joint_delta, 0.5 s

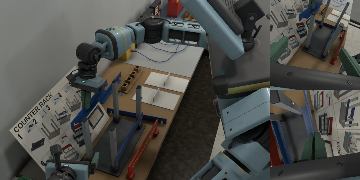R joints 111 12 -91 65 -81 74 -23, 599 -5 225, 8 30 -95, 97 -26 0, 3. L joints 63 32 -6 76 -80 101 -64, 551 266 264, 5 -91 -40, -100 -5 -1, 110. Torso joints 466. Base. Camera 294 826 986, 10 -78 -62, -99 -13 -1

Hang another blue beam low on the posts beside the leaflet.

R429501448516460408508497 L500500500501501500501500 B500500500
